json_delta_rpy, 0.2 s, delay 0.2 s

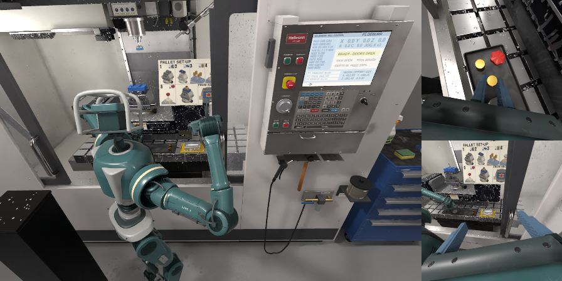R 334 -210 1453, 52 76 -40, 85 -50 17, 110. L 221 509 1020, -18 56 -81, 95 30 -1, 21. Base. Camera -171 -826 1886, 55 63 -55, 74 -67 -3

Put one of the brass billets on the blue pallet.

{"left": {"position": {"x": 3.8, "y": 5.1, "z": 42.1}, "rotation": {"roll": -0.1, "pitch": -0.1, "yaw": -0.6}, "grip": 0.00}}
